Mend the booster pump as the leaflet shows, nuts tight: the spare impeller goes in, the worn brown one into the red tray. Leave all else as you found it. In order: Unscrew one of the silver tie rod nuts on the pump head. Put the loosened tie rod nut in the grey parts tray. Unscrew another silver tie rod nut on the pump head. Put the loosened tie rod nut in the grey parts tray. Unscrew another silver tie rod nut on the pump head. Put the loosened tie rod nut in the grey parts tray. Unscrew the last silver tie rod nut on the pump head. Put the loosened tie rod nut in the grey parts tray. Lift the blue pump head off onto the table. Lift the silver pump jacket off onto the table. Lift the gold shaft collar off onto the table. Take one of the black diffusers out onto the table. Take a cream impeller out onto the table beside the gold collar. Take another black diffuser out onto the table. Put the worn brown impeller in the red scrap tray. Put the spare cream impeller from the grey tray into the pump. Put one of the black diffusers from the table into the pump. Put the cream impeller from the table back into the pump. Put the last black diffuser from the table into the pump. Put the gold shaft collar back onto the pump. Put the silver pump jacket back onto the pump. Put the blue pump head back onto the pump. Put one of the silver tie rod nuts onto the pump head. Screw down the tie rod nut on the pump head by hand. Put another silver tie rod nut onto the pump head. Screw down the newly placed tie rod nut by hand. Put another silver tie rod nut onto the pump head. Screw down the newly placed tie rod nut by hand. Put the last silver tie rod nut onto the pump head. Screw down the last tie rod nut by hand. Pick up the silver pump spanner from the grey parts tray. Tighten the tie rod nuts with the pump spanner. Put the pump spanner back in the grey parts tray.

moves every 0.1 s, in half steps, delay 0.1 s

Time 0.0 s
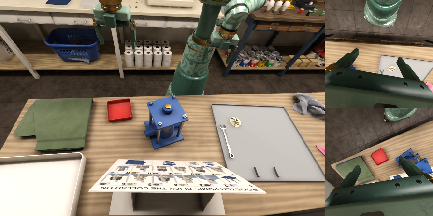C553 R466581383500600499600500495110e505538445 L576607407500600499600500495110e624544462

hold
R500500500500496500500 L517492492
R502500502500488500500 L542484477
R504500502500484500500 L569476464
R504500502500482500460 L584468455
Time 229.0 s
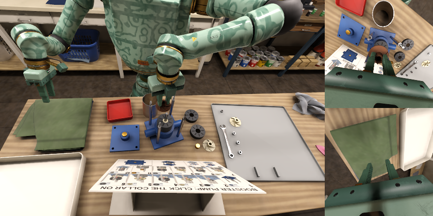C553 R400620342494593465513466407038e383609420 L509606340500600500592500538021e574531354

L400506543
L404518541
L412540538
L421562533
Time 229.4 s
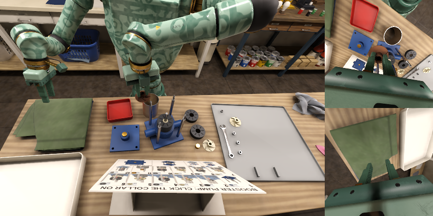C553 R399620342494593465513466407038e383609420 L488609348501600500592499538021e553531350

L431578530
L439586527
L441588527e436570501
L442588524e438574507
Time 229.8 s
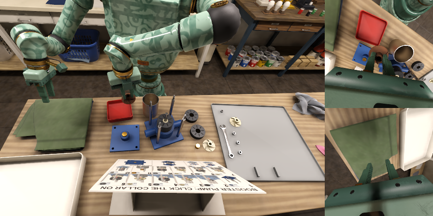C553 R399620342494593465513466407038e384608420 L473625355501600501592499538021e537543349

L446582524
L454574521
L465554514
L479534508
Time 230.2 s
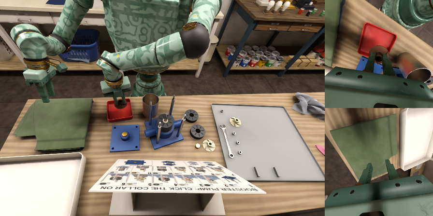C553 R399620342494593465513466407038e384608420 L463641359501600501592499538021e526556352

L490516505
hold
hold
L502500500
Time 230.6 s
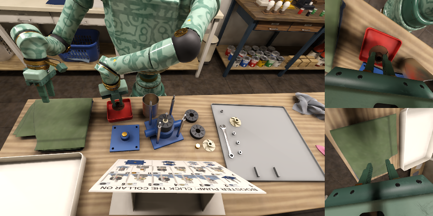C553 R399620342494593465513466407038e384608420 L461644360500600500592500538021e525557353

hold
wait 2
L500518504
L498536504
L498544504
